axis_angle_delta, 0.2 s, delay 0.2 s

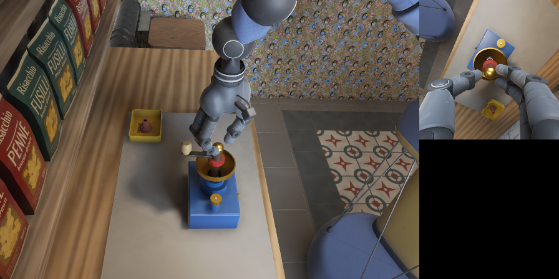R 789 -156 258, 0 0 -100, 98 18 0, 26, tips 0 -25 176, 15 22 178, -15 24 178. Camera 1049 345 843, -29 -63 -72, -93 36 7

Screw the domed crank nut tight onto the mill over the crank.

position: 0.0 0.1 6.8; rotation: 0.14 -0.44 0.89 0.1; gripper: 3.1; thumb: 0.0 -0.2 0.0; index: 0.0 0.4 0.0; middle: 0.0 0.1 0.0
